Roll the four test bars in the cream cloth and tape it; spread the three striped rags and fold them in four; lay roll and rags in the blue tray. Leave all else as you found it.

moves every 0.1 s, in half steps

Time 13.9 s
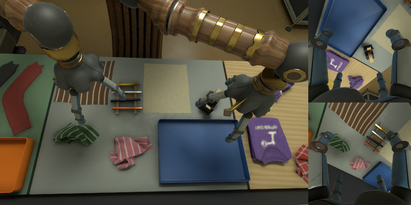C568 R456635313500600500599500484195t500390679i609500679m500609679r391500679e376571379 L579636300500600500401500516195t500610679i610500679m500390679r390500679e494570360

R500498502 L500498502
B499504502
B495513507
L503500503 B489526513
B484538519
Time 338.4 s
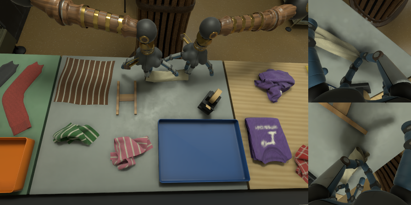C568 R508686367509600503517496599000t500503670i639500661m499520679r360500660e402596385 L560691377492600496516505599000t500515679i640500661m500500668r360500661e664614413

R500506511496500500500 L501516518497500501500
R501504509496500500500 L501512513
hold
hold
hold
L499500502t500509500m500488508
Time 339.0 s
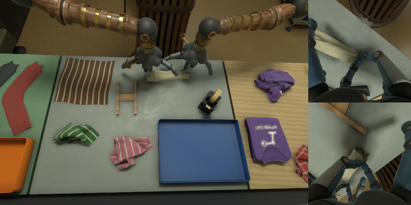C568 R508687369509600500517499599000t500503670i639500661m499520679r360500660e402596386 L560694379491599495516506598000t500515679i640500661m500500668r360500661e664614415

hold
Lm500488508
Lt500504500m500489505
Lm500491503
hold
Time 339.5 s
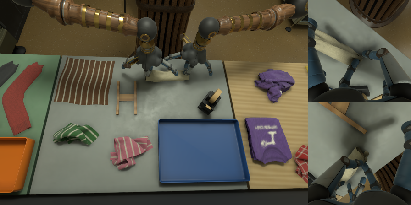C568 R508687369509600500517499599000t500503670i639500661m499520679r360500660e402596386 L560694379491600495516506598021t500525679i640500661m500484678r360500661e664614415

hold
hold
Lm500499501
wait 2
L502490501
L503480499
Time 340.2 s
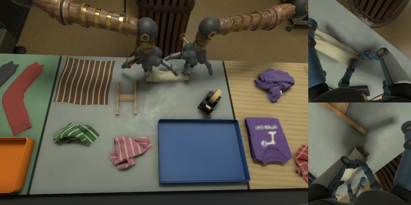C568 R508687369509600500517499599000t500503670i639500661m499520679r360500660e402596386 L560694379491600495516506598026t500525679i640500661m500480679r360500661e664614414

L501470498
L501468498
L501472498
L501476498
hold
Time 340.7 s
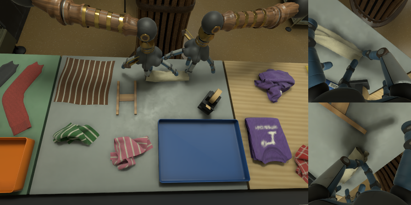C568 R508687369509600500517499599000t500503670i639500661m499520679r360500660e402596386 L560686378491599495516507598026t500525679i640500661m500480679r360500661e665613413

L501496503
hold
hold
L498502499t500498500i503500499m500497499r497500499
L497502497
L496504494503500499500m500498500
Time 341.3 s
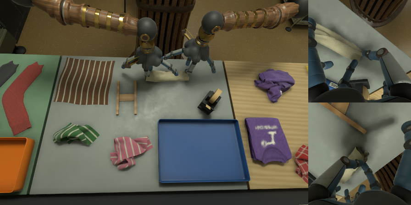C568 R508687369509600500517499599000t500503670i639500661m499520679r360500660e402596386 L560686378491600495516506598026t500524679i642500660m500479679r358500660e665613413

L497506492504500500500i502500499r498500499
L495506491i503500498r497500498
L495508491504500500500
L496508494
L498508495502500501500
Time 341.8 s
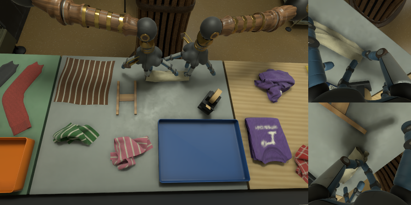C568 R508687369509600500517499599000t500503670i639500661m499520679r360500660e402596386 L559688375492600499516502599026t500523678i646500657m500477679r354500657e662614411

L499510497
L500512500
L500514500
L500514500
L500516500498500499500
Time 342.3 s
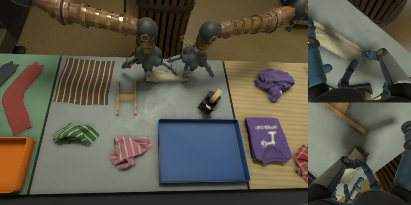C568 R508687369509600500517499599000t500503670i639500661m499520679r360500660e402596386 L559692374492600499516502599026t500523678i646500657m500477679r354500657e662615411

L501516498
L500516500
L499514502
L499510502497500501500
L500508500
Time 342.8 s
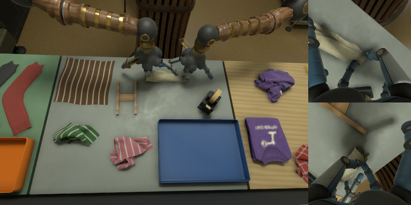C568 R508687369509600500517499599000t500503670i639500661m499520679r360500660e402596386 L559696374492600498516503599026t500523678i646500657m500477679r354500657e661616412

hold
hold
hold
L499502502503500499500
L498504504504500500500
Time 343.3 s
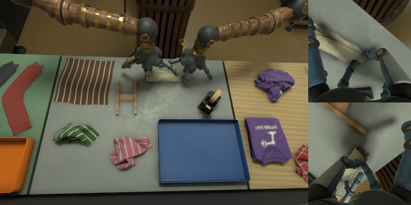C568 R508687369509600500517499599000t500503670i639500661m499520679r360500660e402596386 L559697374492600499516503599026t500523678i646500657m500477679r354500657e661616412

hold
Lt500500501
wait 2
Lt500499501m500502500
L500504504t500496500m500505500
Lt500495500
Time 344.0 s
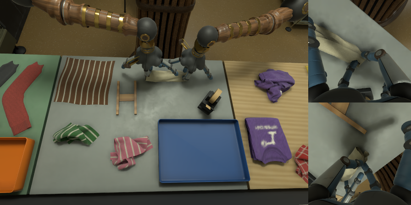C568 R508687369509600500517499599000t500503670i639500661m499520679r360500660e402596386 L559697374492600500516501599021t500520679i646500657m501479679r354500657e661616412

L500504504t500495500m499505500
L500504506t500496500m499505500
L501502507t500496500m499505500
L501504507t500496500m499505500
L501504507t500496500m499505500
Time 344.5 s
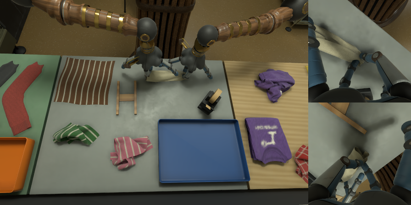C568 R508687369509600500517499599000t500503670i639500661m499520679r360500660e402596386 L559697375492600500516502599007t500513679i646500657m501486679r354500657e661616412

Lt500496500m499505500
Lt500495500m499500500
L500504504t500495500
Lt500494499
Lt500493500
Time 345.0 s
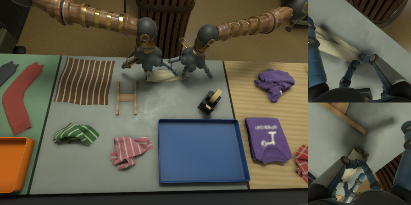C568 R508687369509600500517499599000t500503670i639500661m499520679r360500660e402596386 L559697376492600500516502599003t500508680i646500657m501485680r354500657e661616412

Lt500491498i499500501m499508496r501500501
Lt500485490i495500504m499523487r504500503
Lt500477483i493500506m499536476r507500506
Lt500475480i492500506m499539472r508500506
L501506503t500474481i492500506r508500506
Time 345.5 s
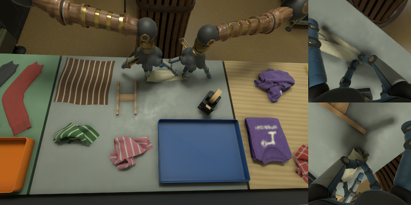C568 R508687369509600500517499599000t500503670i639500661m499520679r360500660e402596386 L559697375492600500516502599000t500506680i638500664m501487679r361500664e661616412

Li492500506r508500506
L501502503t500474482i492500505r508500505
L501496503i492500505r508500505
Li492500505r508500505
Li492500505r508500505
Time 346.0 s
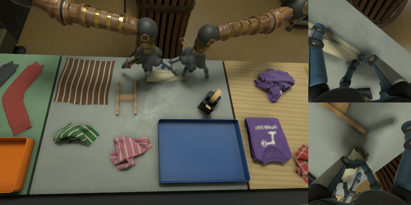C568 R508687369509600500517499599000t500503670i639500661m499520679r360500660e402596386 L559696376492600500516502599000t500507680i626500672m501487679r373500672e662616412

Li491500505r509500505
Li492500504r508500504
Lt500485489i505500496m499522487r495500497
L499498502t500489491i505500496m499513492r488500492
Li507500495r487500492
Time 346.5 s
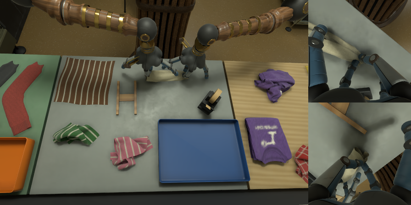C568 R508687369509600500517499599000t500503670i639500661m499520679r360500660e402596386 L559696376492600500516501599001t500508679i624500672m501487679r371500670e661616412

Lt500485488i509500494r490500493
Lt500483487i510500493r493500494
Lt500483487i510500493
Li509500493m499513492r495500495
Lm499513493
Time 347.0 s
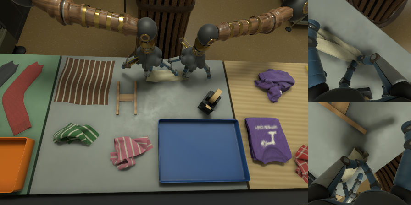C568 R508687369509600500517499599000t500503670i639500661m499520679r360500660e402596386 L559696376492600500516501599000t500503674i636500664m501484680r362500663e662616412

Lm499513493
Lm499513493
Lt500490492
hold
Lm499513493
hold
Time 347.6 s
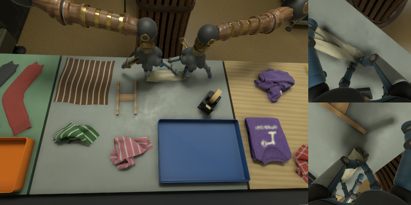C568 R508687369509600500517499599000t500503670i639500661m499520679r360500660e402596386 L559696376492600500516501599000t500496669i640500661m501481681r360500661e662616412

R499498502 L499496502
L500490500
R500496500 L502484496
L500482494
R499496497 L500480494
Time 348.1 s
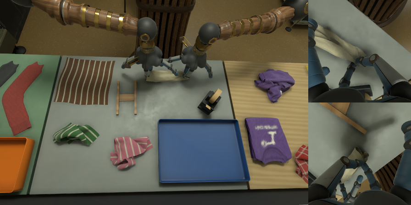C568 R508687368509600500517499599000t500503670i639500661m499520679r360500660e402596386 L559693374492600500516502599000t500496669i640500661m501481681r360500661e662615411

R499494497 L500478494
R499494497 L501478492
R501494498 L501480492
R500492496 L502480490
R499490493503500499500 L501480487
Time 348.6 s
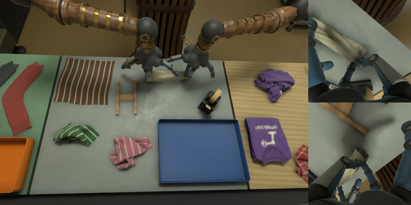C568 R508685367509600500517498599000t500503670i639500661m499520679r360500660e402595385 L559687371492600500516502599000t500496669i640500661m501481681r360500661e662614410

R499490491504500500500 L499482487503500499500
R499488487504500500500 L498482484504500500500
R499486487 L501484483
R499488487503500499500 L502486484502500501500
R499490491504500500500 L501488487
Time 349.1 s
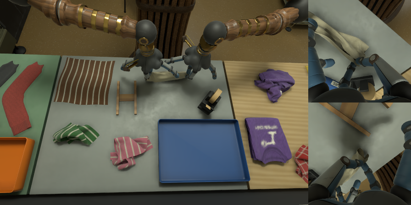C568 R508683363509599504517495598000t500503670i639500661m499520679r360500660e402593383 L559683367492600503516499599000t500496669i640500661m501481681r360500661e661613407

R499490491 L500488489
R500492496 L500492494500500500500t500494495
hold
hold
hold
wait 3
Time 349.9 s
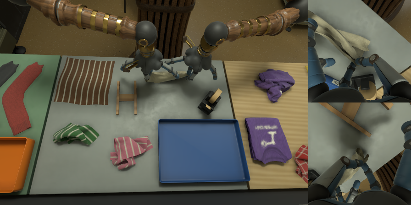C568 R508682362509599505517494598000t500503669i639500661m499520679r360500660e402593382 L559682365491600503516498599000t500495668i640500661m501481681r360500661e661613405

R500498504 L500500511498500499500
R499500508 L500500522496500500500
R499502513 L501500529494500500500
R499504513497500501500 L501500533494500500500
R499506513 L501502535494500500500
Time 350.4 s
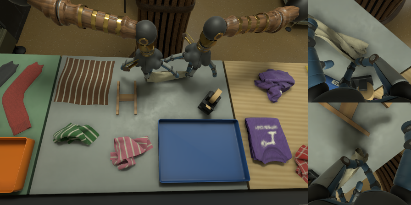C568 R508683364509600504517495598000t500503669i639500661m499520679r360500660e402593383 L559683371492600499516502599000t500495668i640500661m501481681r360500661e662613409

R499506513498500499500 L501504535494500500500
R500504511498500499500 L501506533494500500500
R500504511497500501500 L502508531494500500500
R499506513497500501500e500512511 L503514529494500500500
R499506513496500498500e497510512 L501516529496500500500
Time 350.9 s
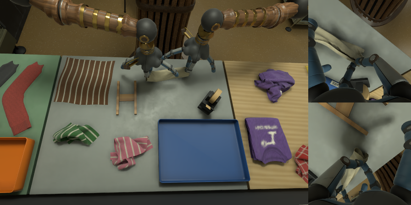C568 R508685366509600502517497599000t500503669i639500661m499520679r360500660e402595385 L560685379492599493516508598000t500495668i640500661m501481681r360500661e665613414

R500506511496500498500e497506507 L499518528496500500500
R500506511 L501520524494500500500
R500508511497500501500 L502522520494500500500
R500508511 L500522520494500500500
R501508509 L500522515496500500500
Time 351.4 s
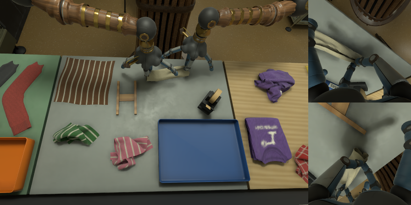C568 R508687369509600500517499599000t500503669i639500661m499520679r360500660e401597387 L560690384492599488516513598000t500495668i640500661m501481681r360500661e666614417

R501506509 L501518513496500500500
L501510509
hold
R499500502
hold
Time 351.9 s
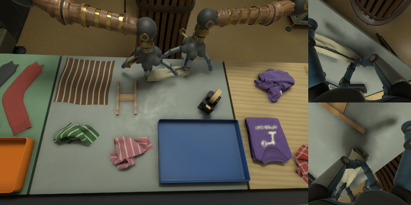C568 R508688370509600499517499599000t500503669i639500661m499520679r360500660e401597387 L560694386492599486516516597000t500495668i640500661m501481681r360500661e666614419

hold
hold
hold
hold
hold
hold
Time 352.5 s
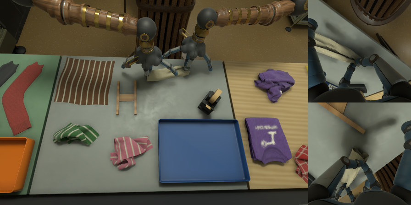C568 R508688370509600500517499599000t500503669i639500661m499520679r360500660e401597387 L560694386492599486516516597000t500495668i640500661m501481681r360500661e666614419

hold
hold
hold
hold
hold
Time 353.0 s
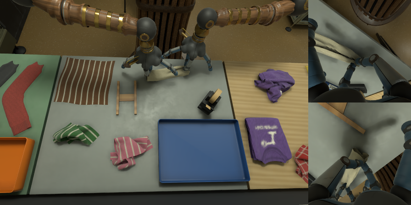C568 R508688370509600500517499599000t500503669i639500661m499520679r360500660e401597387 L560694386492599486516516597000t500495668i640500661m501481681r360500661e666614419

hold
hold
hold
hold
hold
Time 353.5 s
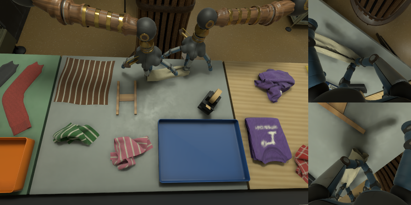C568 R508688370509600500517499599000t500503669i639500661m499520679r360500660e401597387 L560694386492599486516516597000t500495668i640500661m501481681r360500661e666614419

hold
hold
hold
Lt500515507m499494500
hold
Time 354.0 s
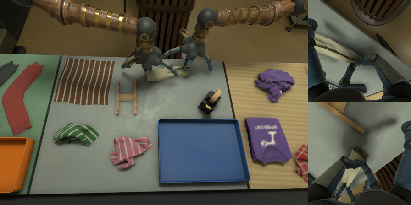C568 R508688370509600500517499599000t500503669i639500661m499520679r360500660e401597387 L560694386492599486516515597002t500502671i640500661m500480680r360500661e666614419

Lt500516508
Lt500514506m500494500
Lm500494500
Lm500496499
Lm500500499
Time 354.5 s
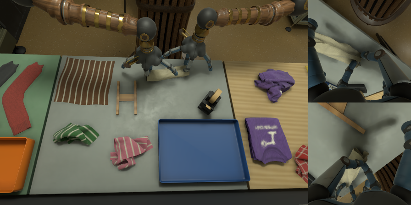C568 R508688370509600500517499599000t500503669i639500661m499520679r360500660e401597387 L560694386492599486516515597027t500519679i640500661m500473679r360500661e666614419

hold
Lm500501499
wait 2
L501490503502500501500
L501480503504500500500
L501472503504500500500
L504468502504500500500
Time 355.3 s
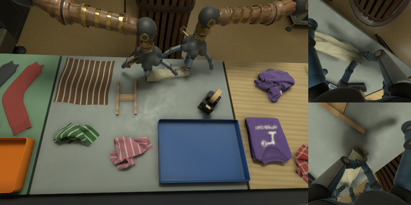C568 R508688370509600500517499599000t500503669i639500661m499520679r360500660e401597387 L560690386492599488516513598027t500519679i640500661m500473679r360500661e667614418

L513464501506500500500
L520462498511500500500
L530462495513500501500
L537462494511500500500
L536466496509500499500
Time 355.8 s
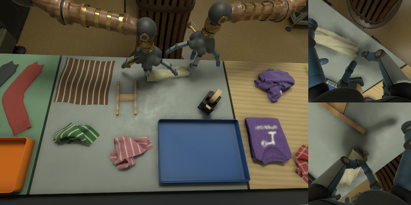C568 R508688370509600500517499599000t500503669i639500661m499520679r360500660e401597387 L567680385491600497516505599027t500520679i640500661m500473679r360500661e672608418

L529474497
R499498502 L518486499503500499500
hold
L499498502
hold
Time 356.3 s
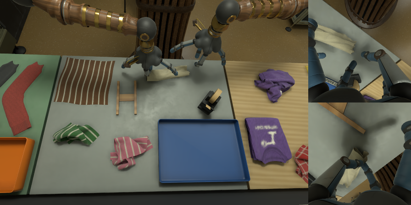C568 R508688370509600500517499599000t500503669i639500661m499520679r360500660e401597387 L571676385492600499516502599027t500519679i640500661m500473679r360500661e675605419

R499500502
R500504504498500499500
R501508509
R500510511496500500500
R498512510494500500500
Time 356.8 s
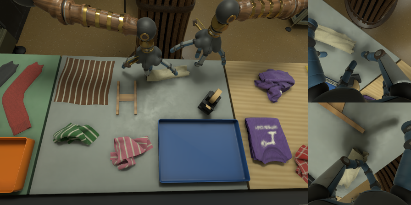C568 R508690370509600499517500599000t500503669i639500661m499520679r360500660e401598388 L571676385492600500516502599027t500519679i640500661m500473679r360500661e675605418

R498514510
R499514508496500500500 L499500502
R500512506
R500510506
R498506504
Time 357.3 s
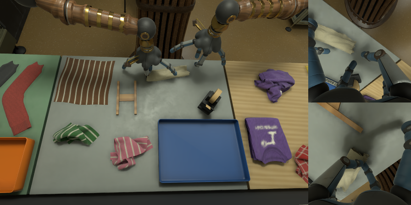C568 R508694372509599495517504599000t500503669i639500661m499520679r360500660e401600389 L571677385492600500516502599027t500519679i640500661m500473679r360500661e675605418

hold
hold
Rt500485510m501496497
Rt500489503m501500499
Rm501502500
Rt500491501
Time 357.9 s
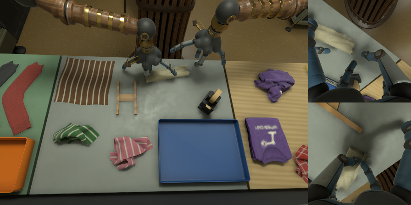C568 R508694372509599495517504599006t500493673i639500661m500519677r360500660e401600390 L571677385492600499516502599027t500519679i640500661m500473679r360500661e675605418

Rt500486505m500503502
Rt500484506m500502501
Rt500490503
hold
hold
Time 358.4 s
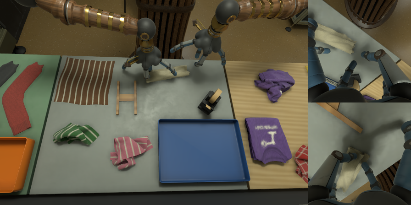C568 R508694372509599495517504599027t500476679i639500661m500522679r360500660e401600390 L571677385492600500516502599027t500519679i640500661m500473679r360500661e675605418

hold
R499488502
R499476502
R499468502
R497466501501500498500
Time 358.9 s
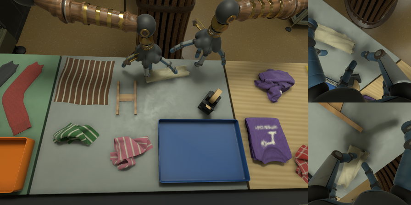C568 R508689372509599495517504599027t500476679i639500661m500522679r360500660e401598389 L571677385492600500516502599027t500519679i640500661m500473679r360500661e675605418

R487466499504508491500e470488526
R477466497507516483500
R464464494508518480500
R452466491508518482500
R444466488508516482500
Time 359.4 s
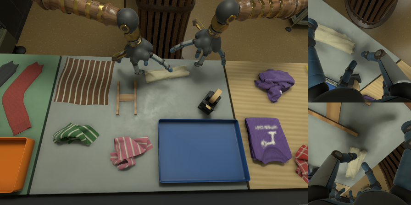C568 R500679371524597498531494595027t500476679i639500661m500522679r360500660e388593401 L571677385492600499516502599027t500519679i640500661m500473679r360500661e675605419

R443468487507514483500
R445472486506514485500e452470564
R449476487507514483500
R453480489509514478500
R453484489511516474500
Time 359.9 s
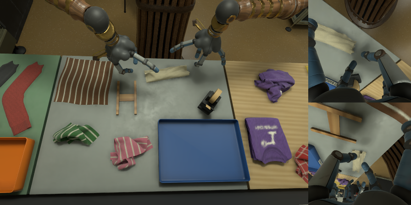C568 R486673367540591501541481589027t500476679i639500661m500522679r360500660e374584420 L571676385492600499516502599027t500519679i640500661m500473679r360500661e675605419

R454486490511516472500
R453486489512516470500
R453488489512516470500
R454488490511516472500
R458490491511514474500
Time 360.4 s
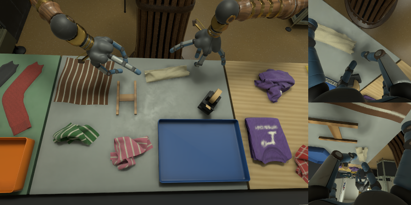C568 R474669364563577502546460579027t500476679i639500661m500522679r360500660e369582439 L571676385492600499516502599027t500519679i640500661m500473679r360500661e675605419

R461492490510512476500
R464492492509512478500
R473492493508510482500
R478496495504508486500
R486498498502506490500
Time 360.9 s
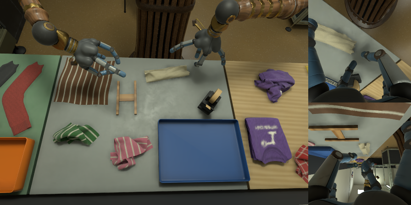C568 R466667361576565500545447572027t500476679i639500661m500522679r360500660e371588451 L571676385492600500516502599027t500519679i640500661m500473679r360500661e675605418

R491498501502502494500
hold
hold
hold
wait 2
R504498502
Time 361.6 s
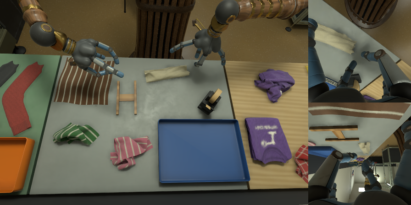C568 R465667361577564500544446571027t500476679i639500661m500522679r360500660e371589452 L571677385492600499516502599027t500519679i640500661m500473679r360500661e675605418

hold
hold
hold
L486500496501496498500t500509500i506500497m500498500r494500497
L471500492501492498500t500515500m500493500
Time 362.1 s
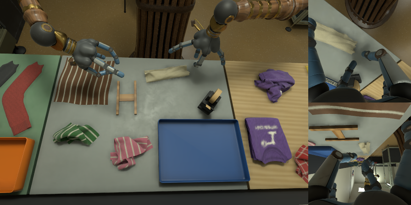C568 R466667361577564500544446571027t500476679i639500661m500522679r360500660e371589451 L570677384492600500515502599029t500522679i642500660m500473679r358500660e673606417

R501500503 L458500487500490496500t500515500m500491500
L450502484500488494500
L444504483500484494500
L442502483500484494500
L446502484499484493500
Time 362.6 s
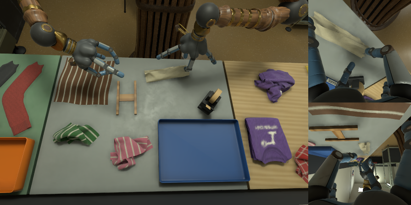C568 R465667361577564500544446571027t500476679i639500661m500522679r360500660e371589452 L556677379497600500503500600053t500536679i646500658m500464679r354500658e657618409

L452504485499484493500e436530467
L456506486499486497500e452510459
L459508485498488499500e465496455
L460510486497488501500e464502468
L460512486499488502500
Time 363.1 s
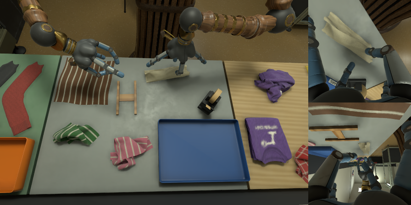C568 R466667361577564500544446571027t500476679i639500661m500522679r360500660e371589452 L542680374501600500488500599053t500536679i646500658m500464679r354500658e643621399

L464514487499488502500
L470514490499488502500
L477516493497488501500
L486516496497488501500
L496520498
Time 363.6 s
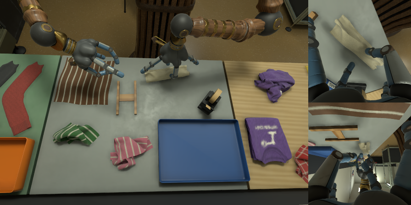C568 R465667361577564500544446571027t500476679i639500661m500522679r360500660e371589452 L535684372501600500477500597053t500536679i646500658m500464679r354500658e634626399

L500522500
L502522501
L502524501
L503520503
L503516503
